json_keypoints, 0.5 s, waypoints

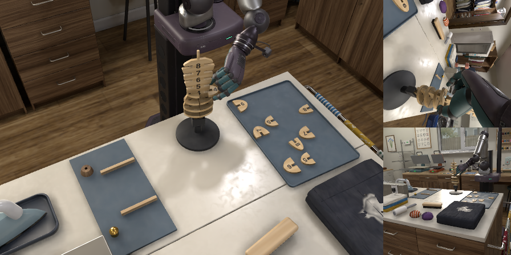R 464 -183 1090, -27 -68 -68, 93 -36 -1, 34, tips 15 12 124, 15 81 125, 6 43 70, -10 40 62, -22 40 56. Base. Camera 1203 -713 1950, -56 34 -75, 51 86 1
{"arm": {"points": [496.0, -100.8, 1170.8, 438.4, -173.2, 1089.7, 489.1, -192.8, 1089.3], "thumb": [15.4, 12.4, 124.5], "index": [15.0, 80.6, 125.5], "middle": [6.2, 42.9, 70.4], "ring": [-10.1, 40.4, 62.2], "little": [-21.9, 39.9, 55.6]}, "base": [0.0, 0.0, 0.000]}

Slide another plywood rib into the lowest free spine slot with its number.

{"arm": {"points": [492.0, -102.8, 1166.6, 435.7, -177.8, 1087.1, 486.4, -196.1, 1086.7], "thumb": [15.0, 13.1, 124.5], "index": [14.6, 80.5, 125.5], "middle": [6.2, 43.3, 73.4], "ring": [-10.1, 40.4, 66.0], "little": [-21.9, 39.8, 58.9]}, "base": [-0.1, -0.1, 0.000]}
